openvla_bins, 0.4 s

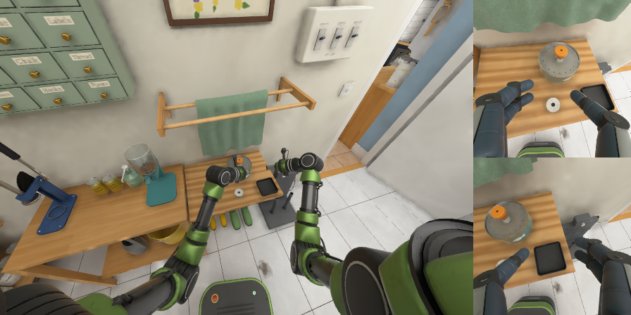R 215 50 857, -9 9 99, 99 -10 9, 69, tips 0 -44 145, 12 42 147, -12 42 147. L -3 75 820, -3 3 100, 100 -3 3, 56, tips 0 37 145, 12 -36 147, -12 -36 147. Camera 879, 0 -68 -73

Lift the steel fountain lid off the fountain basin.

128 146 147 128 128 128 142 128 128 128 128 128 128 128 128 128 128 147 148 128 128 128 114 128 128 128 128 128 128 128 128 128
